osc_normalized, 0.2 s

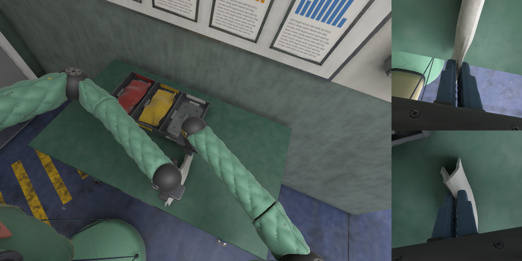R 618 -279 927, 0 0 -100, 1 -100 0, 4. L 422 -279 927, 0 0 -100, 0 -100 0, 5. Base. Camera 267 -377 1735, 50 13 -86, 40 -91 10

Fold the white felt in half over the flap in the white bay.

[0.104, 0.013, 0.253, 0.003, -0.005, -0.002, 0.99, 0.104, 0.012, 0.255, 0.000, 0.000, 0.000, 1.00, 0.000, 0.000, 0.000]
